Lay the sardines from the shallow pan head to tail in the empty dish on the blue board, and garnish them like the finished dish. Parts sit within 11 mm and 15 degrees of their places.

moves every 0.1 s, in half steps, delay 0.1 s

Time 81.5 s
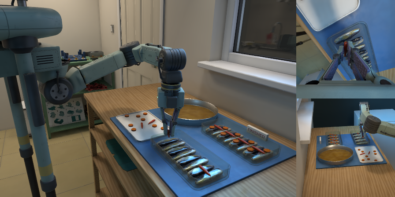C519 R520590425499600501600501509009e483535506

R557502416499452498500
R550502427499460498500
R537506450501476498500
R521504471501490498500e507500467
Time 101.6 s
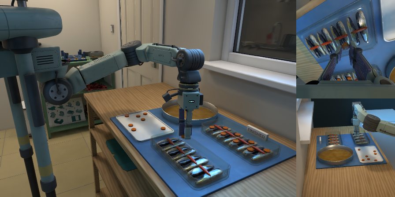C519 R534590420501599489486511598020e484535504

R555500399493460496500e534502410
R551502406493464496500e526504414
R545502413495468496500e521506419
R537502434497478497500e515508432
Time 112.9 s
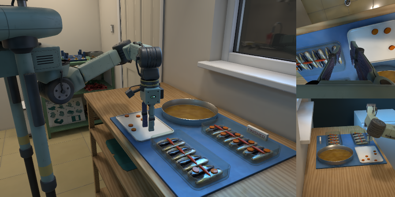C519 R500590440501600500475500597027e470536525

R443508584501514502500
R454516568501512502500
R471520544
R485520525
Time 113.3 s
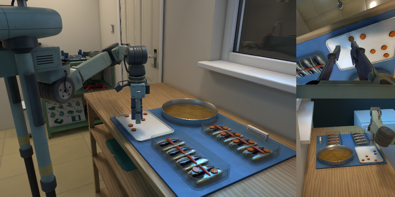C519 R489592457500600500485501599030e454542540

R493512509
hold
hold
R500508500
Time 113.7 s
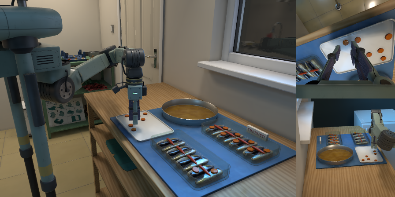C519 R487594460500600500486500599030e451545542

R500516500
R500526500
R498532499
R498532499
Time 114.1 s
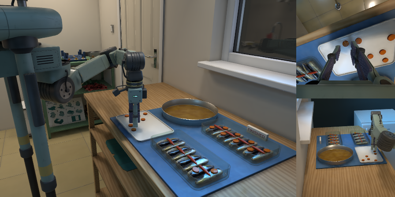C519 R487598460500600500486500599030e451546543

R500528500
R500520500501500498500
R500512500
hold
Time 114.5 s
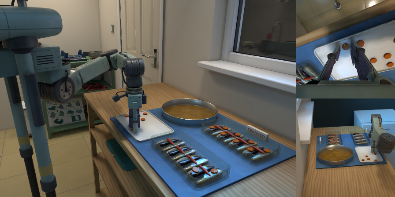C519 R486603460500600500486500599030e452549543

hold
R499500502500500500490
R499500502500500500490
R500500500500500500489
hold
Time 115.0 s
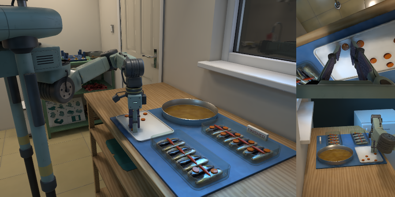C519 R486604460500600500486500599025e452549543

hold
R500490500e496488501
R502474499
R509450490
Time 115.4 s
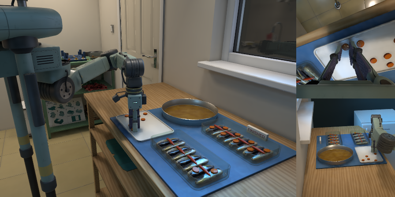C519 R486603460500600500486500599020e451548543

R521436477
R543446456
R563466437
R573486425e580478429
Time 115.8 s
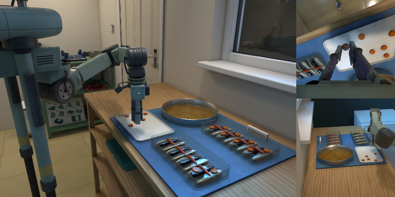C519 R491592455500600500486500599020e457542538

R576494422e575480424
R577500420e572490422
R579502420e569496416
R579502420e563498416
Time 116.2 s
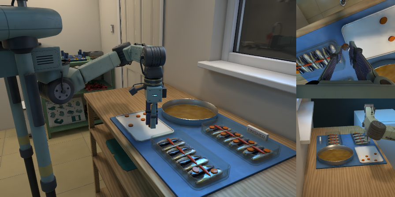C519 R506590440500600500486500599020e473538523

R579502420e555498416
R579500420e552502411
R578502422e546506409
R578502422e541508408
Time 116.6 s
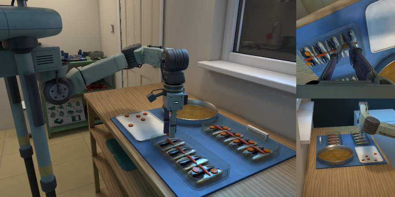C519 R524590421499600500486499599020e487539500

R576502422e535508404
R568502430e527508412
R558504442e520506422
R542504462e513508447
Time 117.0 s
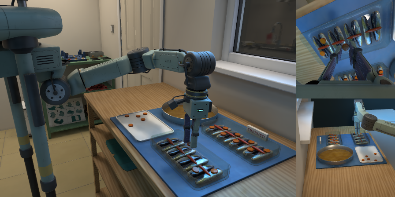C519 R537590408499600500486499599020e492540485

R525504476
R513504489
hold
hold
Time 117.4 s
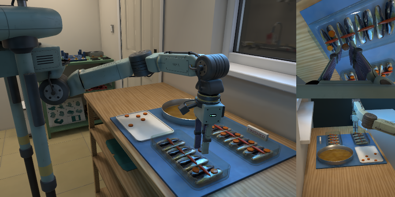C519 R543591402500600500486500599020e494541477

hold
R500506500
R500514500
R500526500
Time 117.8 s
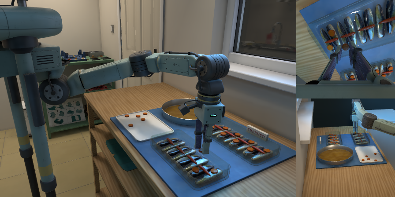C519 R543591402500600500486500599020e494541477

R500534500
R500534500
R500528500
R500518500
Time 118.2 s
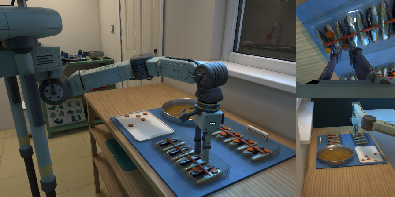C519 R543597402500600500486500599020e495545478

R500512500500500500504
R500504500
hold
R500488500
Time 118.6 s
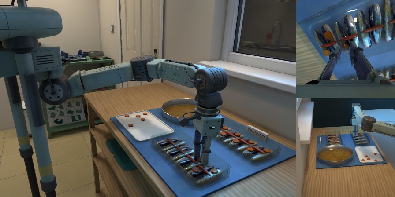C519 R543600402500600500486500599024e495546478

R497476503e495482503
R485460517e491472518
R470452533e485468539
R449462554e479476569
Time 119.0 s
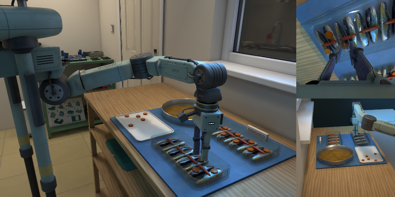C519 R542595403500600500486500599024e494543479

R435482569e473486588
R428494579e466490598
R425498581499500502503e460492597
R423500580e455496593
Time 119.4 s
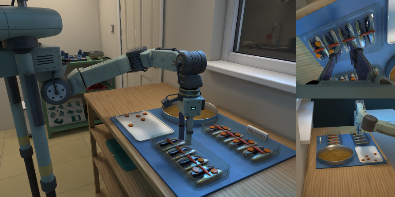C519 R530590416501600500486500599024e489539496

R423502580e450498588
R426500579e447502585
R426500579e441502583
R426500579e437502578
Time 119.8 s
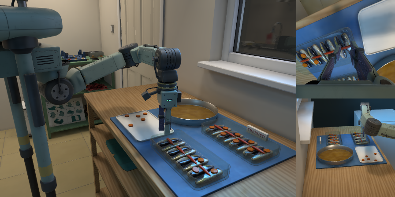C519 R514590433501600500486500599027e478538515

R426502579e431506576
R425500581e425510576
R426500579e420514571
R423502580e412516569
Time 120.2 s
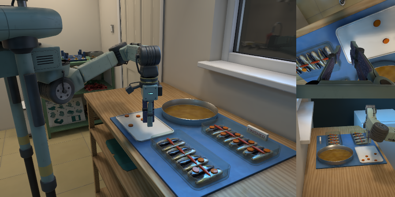C519 R497590451501600500486501599027e459540536

R426506577e410522562
R435510569e415522553
R446516558
R467518536
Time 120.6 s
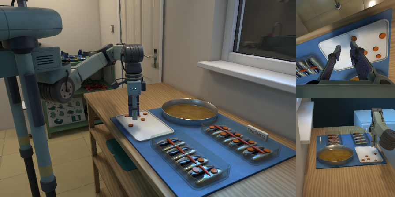C519 R485591464501600500486501599027e445544545

R482518520
R494512507
hold
hold
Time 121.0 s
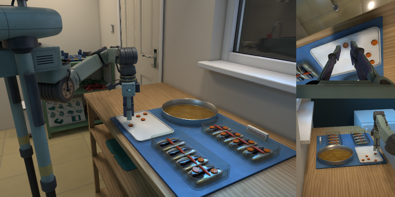C519 R480594469500600500486500599027e438547549

hold
R502506501
R502514501
R500526500
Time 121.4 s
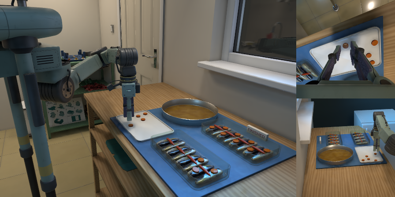C519 R480595469500600500486500599027e439547549

R500534500
R500532500
R500526500
R500518500
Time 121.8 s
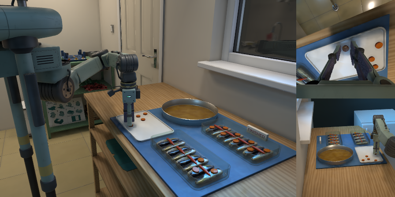C519 R480602469500600500486500599027e439551549

R500512500
hold
hold
R500500500500500500491
hold
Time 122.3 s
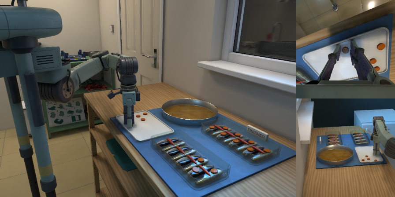C519 R480604469500600500486500599027e439552550

hold
hold
R500498500
R500488500
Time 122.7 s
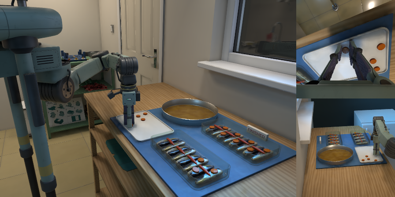C519 R480604469500600500486500599020e439552550

R501474498
R508452488500498500500
R520438474500492500500
R537446448500488500500
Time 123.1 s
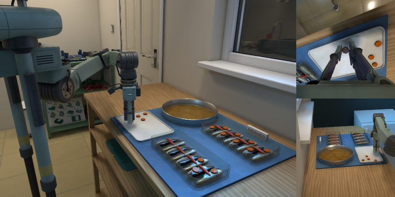C519 R482594467500600500484500599020e442547547

R552468425500486500500e583446442
R562486412500484500500
R563496410500482500500
R563500408500482500500
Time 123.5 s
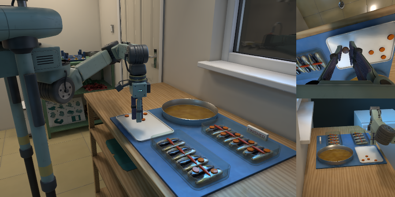C519 R492590453500600500475500597020e455539538

R565502408500482500500
R565502410499482498500e571484416
R565500410499484498500e563484416
R565500408499484498500e558488410
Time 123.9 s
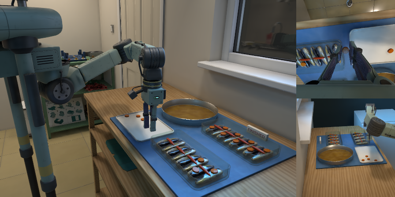C519 R505590434500600500463499593020e473535521

R565502408498482499500e555494407
R565502408498482499500
R562502413501484498500
R556504420501486498500
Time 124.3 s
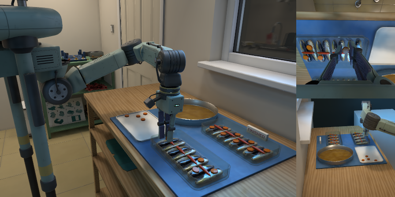C519 R518590415499600500452499588020e484533502

R548504434499488498500
R533504455e514502452
R522504473
R512502487
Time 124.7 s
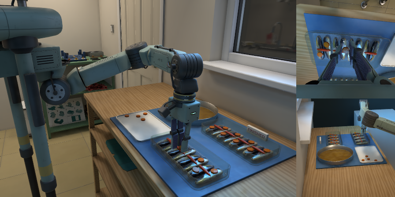C519 R526590403499600500446500584020e490534486

hold
hold
hold
R500508500
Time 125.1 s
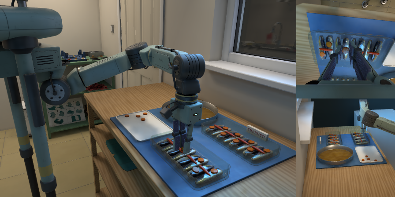C519 R527591402500600500446500584020e491534484

R500516500
R499526502
R499534502
R500532500
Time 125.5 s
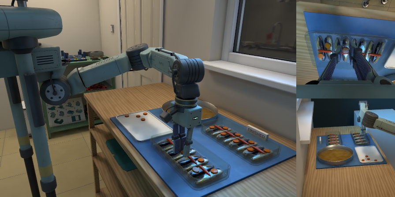C519 R527594402500600500446500584020e491536485

R501528498
R500518500
R500512500500500500504
hold
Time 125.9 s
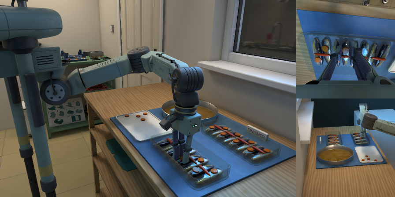C519 R527599402500600500446500584020e492539485

hold
hold
R500498500
R500486500
R498472506e494478500
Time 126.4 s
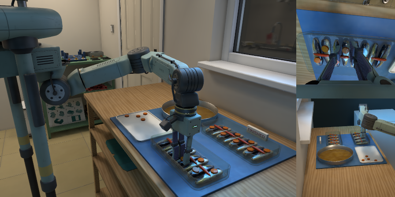C519 R527600402500600500446500584024e492539485

R490458526
R479452552500504500500
R469464581500508500500
R462482597500510500503
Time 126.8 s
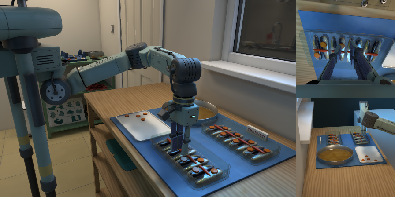C519 R525592407500600500447500585024e489535490

R460496607502510501503e451494600
R459500609501510502500e445496599
R459502609501510502500e440502595
R459502609499510502500e434508594
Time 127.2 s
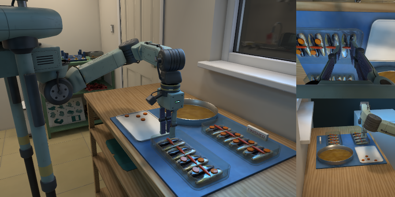C519 R517590428501600500453500588027e480533510

R458502611501510502500
R457500608502510501500
R457500610502510501500
R460500607499510502503e413520573
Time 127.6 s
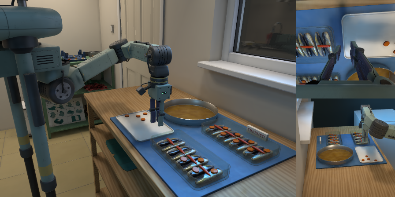C519 R509590450501600500459500591027e465536529

R458502611501510502500e406520569
R460504605501510502500e408524559
R465510596502510501500e413528550
R470514579e427526538
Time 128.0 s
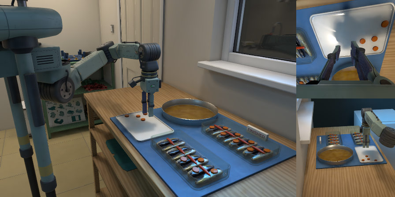C519 R500590473500600500466500594030e446540544

R481518553500504500500e450520523
R490520528e476514510
R497514510
hold
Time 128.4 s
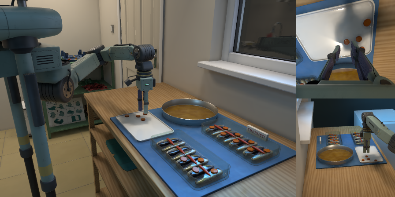C519 R496594485501600500469501595030e434545550

hold
R500506500
R499516502
R499526502
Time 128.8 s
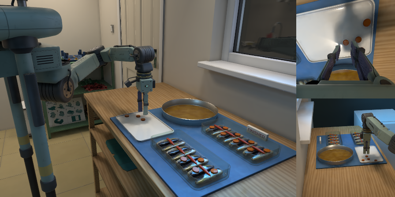C519 R496595485500600500469500595030e434546550

R499532502501500502500
R500532500
R500528500500500500500
R500520500
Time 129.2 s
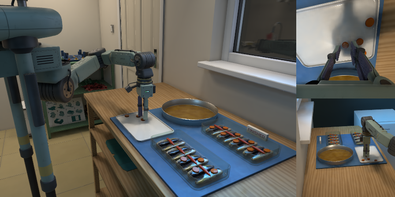C519 R496601485499600500469499595030e434549550

R500512500
hold
hold
R500500500500500500490
R500500500500500500490
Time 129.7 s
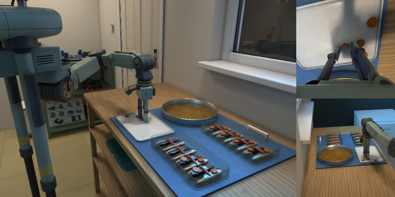C519 R496604485500600500469500595030e434550551

R500500500500500500489
hold
R500498500
R500488500
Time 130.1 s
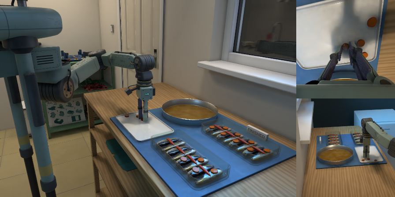C519 R496604485500600500469500595020e434550551

R501474498
R507454490500502500500
R516438473e530462481
R532446447500504500500e559458467
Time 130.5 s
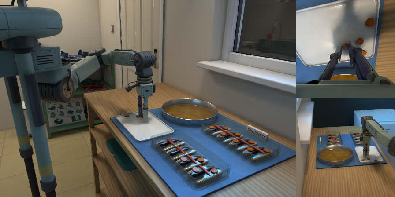C519 R496598484500600500470500595020e435548550

R544466423500506500500e584464453
R552484411500508500500e594476445
R553494407500508500500e594482439
R554500405500506500500e591488434
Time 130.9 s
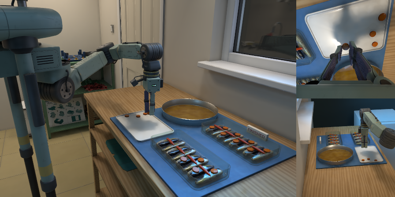C519 R504590470500600500473500596020e450541542

R556502406500506500500e586492431
R555502407499506498500e579494427
R553500409499508498500e574496423
R553500409499508498500e568498421
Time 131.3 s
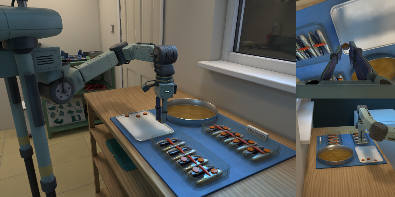C519 R516590451499600500478499598020e469538527

R555502407501506498500e563500416
R555502407500506500500e558502412
R553502409498508499500e552504411
R548500418499506498500
